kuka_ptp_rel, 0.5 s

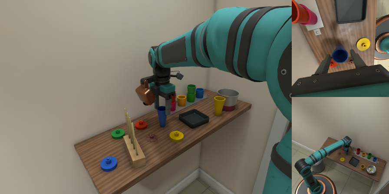R joints 27 -3 109 0 75 -112, 552 -254 91, 0 0 -100, -100 9 0, 61. Base. Camera 93 217 458, 69 -58 -42, -66 -75 -6

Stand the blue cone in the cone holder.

PTP_REL {A1 -0.11, A2 0.02, A3 0.19, A4 -0.29, A5 -0.24, A6 0.19}
GRIP(53.8)
